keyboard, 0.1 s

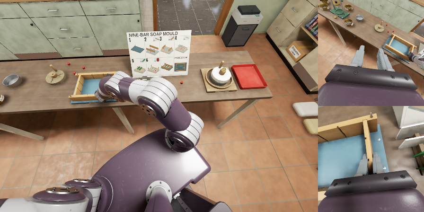R -307 729 532, -5 69 72, 100 0 7, 15. L -611 384 122, -41 57 72, 87 1 48, 39. Base. Camera 773, 0 88 47, 100 0 0

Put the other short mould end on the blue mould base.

R> z11
